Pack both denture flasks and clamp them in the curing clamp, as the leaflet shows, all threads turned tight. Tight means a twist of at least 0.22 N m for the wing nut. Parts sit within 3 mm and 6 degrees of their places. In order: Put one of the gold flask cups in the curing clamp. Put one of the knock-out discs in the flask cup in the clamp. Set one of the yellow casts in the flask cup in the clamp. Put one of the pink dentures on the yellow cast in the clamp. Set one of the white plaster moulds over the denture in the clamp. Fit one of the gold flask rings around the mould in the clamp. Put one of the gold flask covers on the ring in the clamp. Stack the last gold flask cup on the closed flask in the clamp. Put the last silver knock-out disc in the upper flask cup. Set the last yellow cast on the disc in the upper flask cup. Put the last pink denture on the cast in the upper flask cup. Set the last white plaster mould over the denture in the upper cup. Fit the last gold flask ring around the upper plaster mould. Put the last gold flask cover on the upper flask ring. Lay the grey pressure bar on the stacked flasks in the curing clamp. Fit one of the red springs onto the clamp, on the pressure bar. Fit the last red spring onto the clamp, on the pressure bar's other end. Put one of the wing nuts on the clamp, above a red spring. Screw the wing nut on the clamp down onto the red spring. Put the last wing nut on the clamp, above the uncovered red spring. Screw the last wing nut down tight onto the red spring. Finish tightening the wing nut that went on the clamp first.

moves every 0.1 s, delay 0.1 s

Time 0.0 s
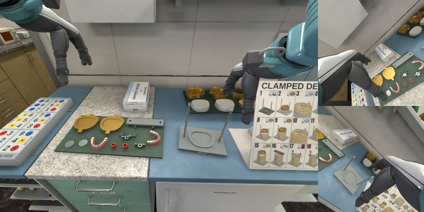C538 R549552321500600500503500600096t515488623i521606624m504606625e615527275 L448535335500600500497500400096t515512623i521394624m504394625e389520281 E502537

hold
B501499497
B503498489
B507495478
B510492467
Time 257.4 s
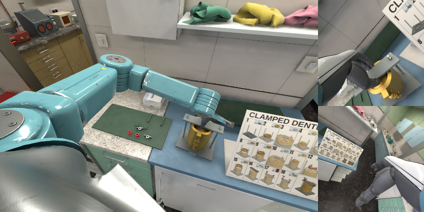C544 R626524198500600500564500577096t515488623i521606624m504606625e590526132 L548617345499600500456500410034t516479624i524430625m506430625e467556343 E540544

L500502500
L499502500
L499503500
L500503500
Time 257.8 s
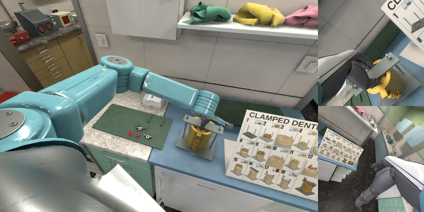C544 R626524198500600500564500577096t515488623i521606624m504606625e590526132 L548619345499600500455500410034t516479624i524430625m506430625e467557343 E540544

L500503500
L500504500
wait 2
L500499500500500500500
hold
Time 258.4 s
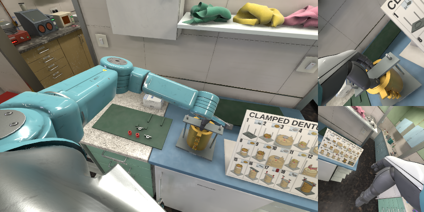C544 R626524198500600500564500577096t515488623i521606624m504606625e591526132 L548619346500600501456501410034t516479624i523430625m506430625e468557343 E540544

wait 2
L501501501t501473492i499514496m499512496
L500502500t500487498i499506499m500506499
L500504500500500501500t501500500i500499500m500499500
Lt500501500i500499500
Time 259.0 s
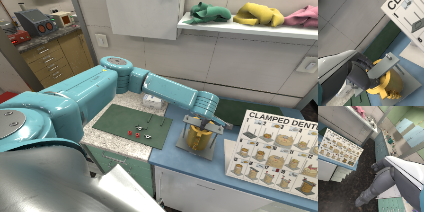C544 R626524198500600500564500577096t515488623i521606624m504606625e591526132 L548619346500600501456501410035t515479624i524430625m506430625e467557343 E540544

Lt500501500i500498500m500498500
Lt500502500i500497500m500497500
Lt500503500i500495500m500495500
Lt500505500i500493500m500492500
L499504500i500492500m500491500
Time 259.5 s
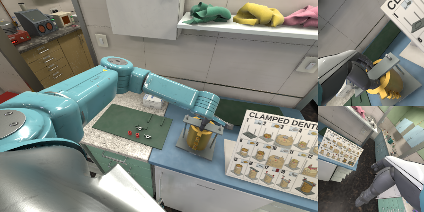C544 R626524198500600500564500577096t515488623i521606624m504606625e591526133 L548619346500600501456500410038t515481624i523428625m506429625e468557343 E540544

L499504500i501492500m500491501
Lm501491502
L499500500t500507501i501492501m501491502
L499493500
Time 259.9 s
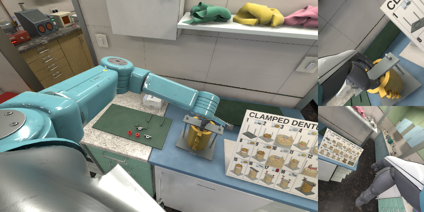C544 R626524198500600500564500577096t515488623i521606624m504606625e591526133 L548619345500600501456501410041t516480624i523425625m506425624e468557343 E540544

L500489501t499508501m500493502
L500489500t499504500i500498500m500500501
L500492500t500498500i500503500m500505500
Li500504500m500506499
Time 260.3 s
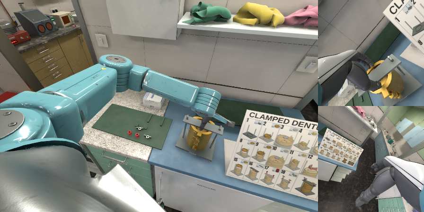C544 R626524198500600500564500577096t515488623i521606624m504606625e590526132 L548616345499600501456500410056t515488625i524418626m507416626e467556343 E540544

L500499500t500497500i500504500
Lt500498500
hold
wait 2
L498484500500502500500t500496500i500504500m500504500
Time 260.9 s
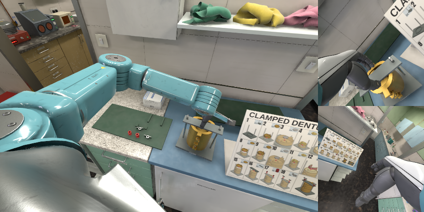C544 R626524198500600500564500577096t515488623i521606624m504606625e590526132 L548615345499600501456500410047t515484625i524423626m507422625e467555343 E540544

L494469501500503500500t500495500i500505500m500505500
L481463503500504500500i500506500m500505500e476478506
L466468504499505500500i500502500m500501500e461479505
L454486506499506500500t501489498i499505499m499505499e449489501
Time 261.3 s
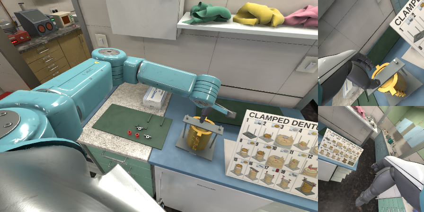C544 R626524198500600500564500577096t515488623i521606624m504606625e590526132 L544604346499600501452500412038t515480625i524427626m507427625e462550345 E540544

L449506507500507500500t500498500i500502500m500501500e442499496
L448519507500507501500t500493498i500505499m500505499e441504491
L449524506500507501500t499503500i500498500m500499500e441504486
L449525506499507500500i500498500e444500481
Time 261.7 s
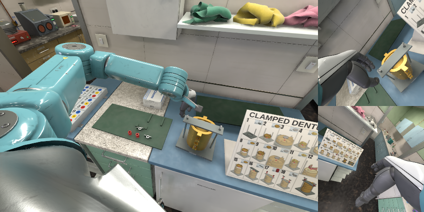C544 R626524198500600500564500577096t515488623i521606624m504606625e591526132 L524604348499600501444500417029t516474624i524431625m506430625e439548344 E540544

L449526506499507500500t500504501m500498501
L449525507500507500500t500502501
L449525507500507500500
L450526506500507500500
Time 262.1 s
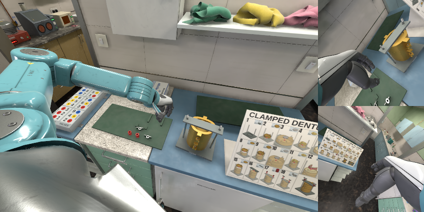C544 R626524198500600500564500577096t515488623i521606624m504606625e591526132 L502615351499600500436500423033t515477624i524430625m506429625e416548334 E540544

L451528506500507500500
L454532506500507500500
L459537506499506500500
L469541504499505500500
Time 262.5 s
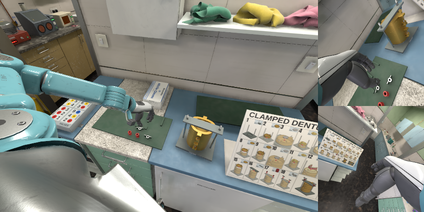C544 R626524198500600500564500577096t515488623i521606624m504606625e591526132 L482627354500600500428500431033t515477625i524430625m506429626e401545323 E540544

L479541503500505500500
L489534501
L496523500500502500500
L499511500
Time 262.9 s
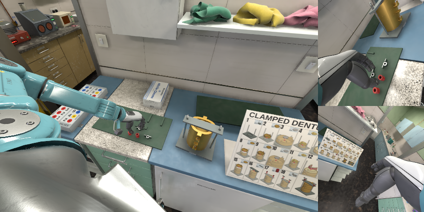C544 R626524198500600500564500577096t515488623i521606624m504606625e591526132 L472643355500600500423500436033t515477625i524430625m506429626e402547323 E540544

L500504500
hold
hold
hold
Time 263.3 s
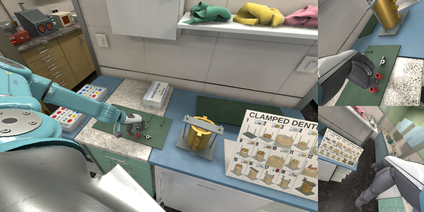C544 R626524198500600500564500577096t515488623i521606624m504606625e591526132 L471646355500600500423500436033t515477625i524430625m506429626e403548324 E540544

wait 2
L501508501500499500500
L502517501
L501519501
L500515500
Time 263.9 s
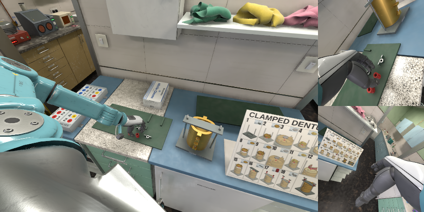C544 R626524198500600500564500577096t515488623i521606624m504606625e591526132 L472650355500600500423500436033t515477625i524430625m506429626e405550326 E540544

L500508500
hold
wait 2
Lt500494500i500504500m500506500
hold
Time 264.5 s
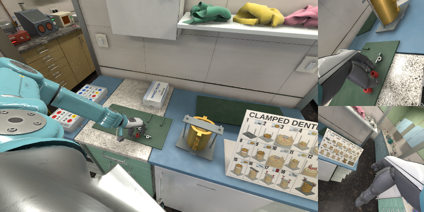C544 R626524198500600500564500577096t515488623i521606624m504606625e591526132 L472654356500600500423500436033t515477625i524430625m506429626e406552327 E540544

Lt500494500i500504500m500506500
Lt500495500i500504500m500506500
Lt500496500i500504500m500506500
Lt500496500i500504500m500506500
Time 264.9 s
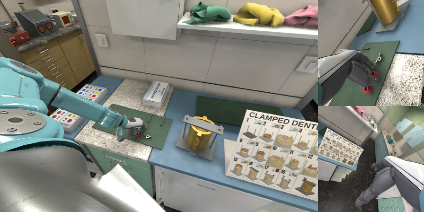C544 R626524198500600500564500577096t515488623i521606624m504606625e591526132 L472654356500600500423500436020t515470625i524434625m506436626e406552327 E540544

Lt500495500i500504501m500506500
Lt500500499i500504500m500506499
Lt500501499i500506500m500501499
Li500506499
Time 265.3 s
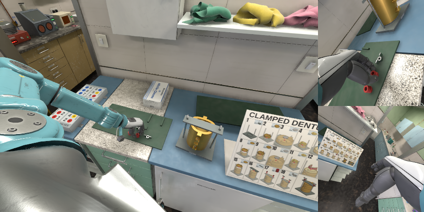C544 R626524198500600500564500577096t515488623i521606624m504606625e591526132 L472653356500600500423500436013t515468625i524439626m506442626e406552327 E540544

Li500506500
Lt501492498i499502499m500504499
Lt501486497i499503498m500507498
Lt501489497i499502498m500505498
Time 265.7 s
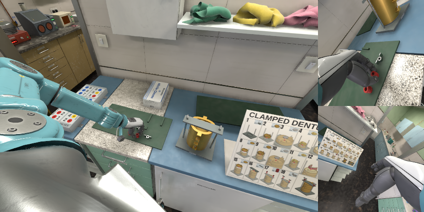C544 R626524198500600500564500577096t515488623i521606624m504606625e591526132 L472653356500600500423500436011t515470624i524444626m506443625e406552327 E540544

Lt501489497i499505498m499505498
Lt501488496i498507498m499507497
Lt501487496
hold
